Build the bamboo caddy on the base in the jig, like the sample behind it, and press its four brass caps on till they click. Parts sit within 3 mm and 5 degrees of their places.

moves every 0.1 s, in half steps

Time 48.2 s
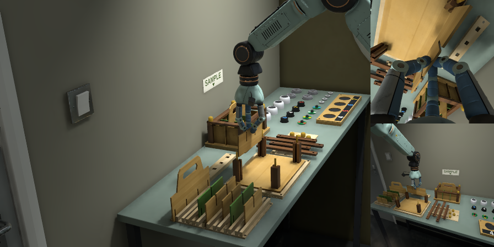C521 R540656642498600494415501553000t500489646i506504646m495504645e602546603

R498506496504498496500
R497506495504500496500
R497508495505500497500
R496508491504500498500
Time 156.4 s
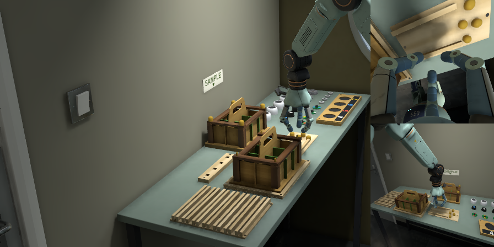C521 R589673680502600502599498516035t500474646i523513646m478512646e615550623

R557544574496488502500
R553538565496488502500
R537528547498492501500
R524518530500496500500
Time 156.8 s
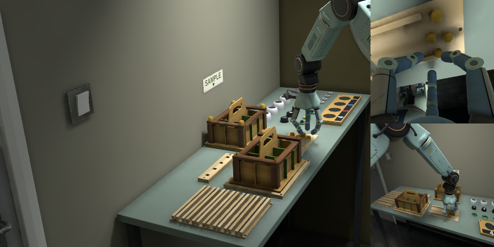C521 R599682694500600499597500524035t500474646i523513646m478512646e619559635

R510508515
hold
hold
hold
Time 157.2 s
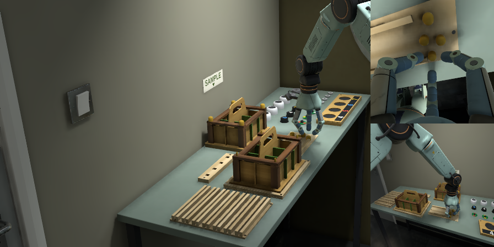C521 R601683696500600499597500524035t500474646i523513646m478512646e619560636

R499506498t500504500i496498500m504498500
R500516500
R500522500t500504500
R500524500i496498499m504498499
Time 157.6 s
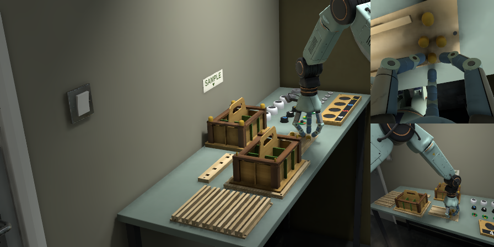C521 R601685696500600500597500524028t500478646i519511646m481510646e619561637

R499522498t500499500i500501500m500501500
R500516500t500502499i496498498m504498498
R500508500t500499500i501500500m499500500
Rt500503499i496498499m503498499
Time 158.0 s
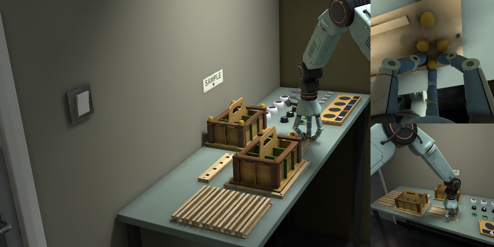C521 R601689696500600499597500524023t500479646i517510645m484509645e618563639

Rt500504499i495497499m505497499
R500500500i495497498m505497498
Rt500502502i499499502m501500502
Rt500501502i504502502m496502502
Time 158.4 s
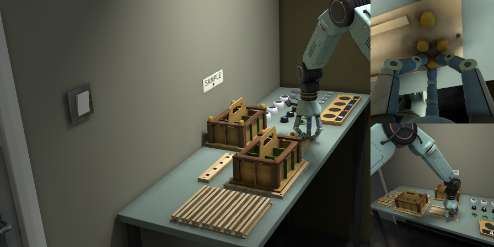C521 R601689696500600500597500524016t500483646i514508645m487507645e618563639

Rt500503501
Rt500505500
Rt500505500i501501500m499501500
Rt500505500
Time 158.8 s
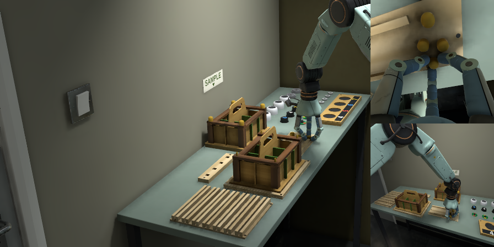C521 R601689696500600500597500524019t500487647i517510647m483509646e618563639

Rt500505500
Rt500505500
Rt500505500
Rt500502499i498499499m502499499
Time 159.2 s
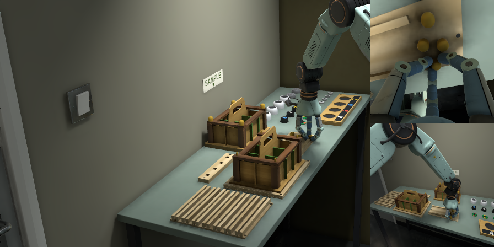C521 R601689696500600500597500524015t500493647i517510646m483510646e618563639

Rt500505497i493496497m507496497
Rt500508496i488493495m512493495
R500498500t500508495i488493494m512493494
R500488500
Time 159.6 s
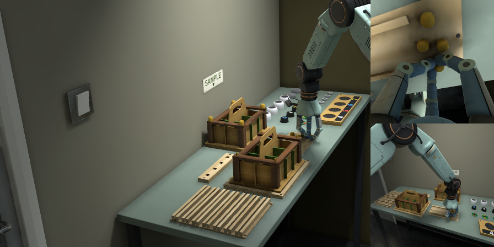C521 R601689696500600499597500524001t500499644i511505644m489505644e618563639

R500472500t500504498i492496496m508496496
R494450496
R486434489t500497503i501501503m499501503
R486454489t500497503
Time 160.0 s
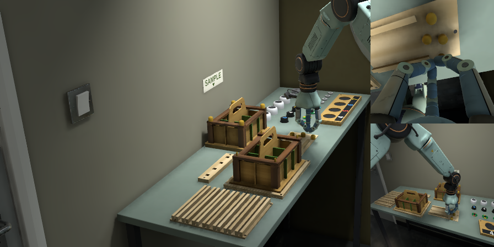C521 R599679695500600500597500524001t500498644i511505645m489506645e619558634

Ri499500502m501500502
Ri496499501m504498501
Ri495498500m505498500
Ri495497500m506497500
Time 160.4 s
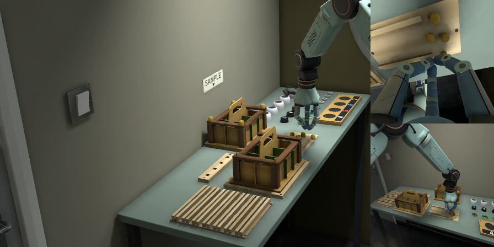C521 R598677695500600500597500524002t500495647i510505647m490505648e619557633

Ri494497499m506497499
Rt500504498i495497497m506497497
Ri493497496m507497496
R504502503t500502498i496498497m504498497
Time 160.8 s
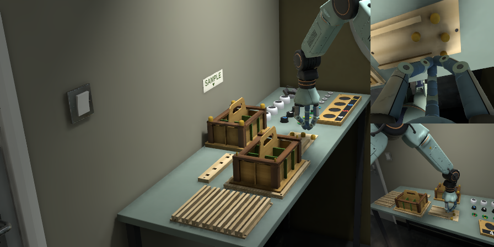C521 R598677695500600500597500524000t500495647i508504647m492504648e619557633

R511508504t500493499i503502498m497502498
R520516508t500486500i509505499m491505499
R529522513t500486500i510506500m490506500
R529520513
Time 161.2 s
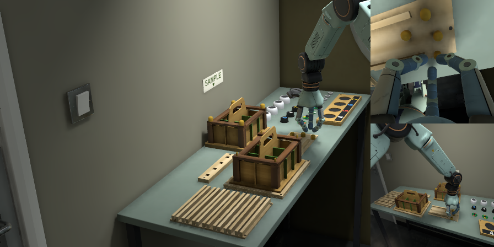C521 R603681697500600499597500524021t500481646i516509646m484509647e620558635

R522514509
R511508504
hold
hold
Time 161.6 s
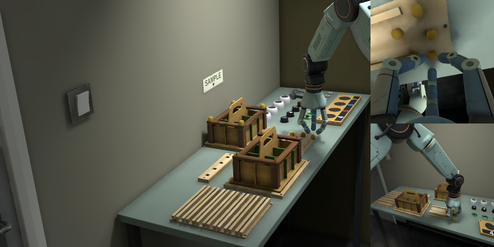C521 R605683697500600499597500524026t500479646i518510647m482510647e621560637

R500508500
R500516500500498500500
R500522500
R500522500
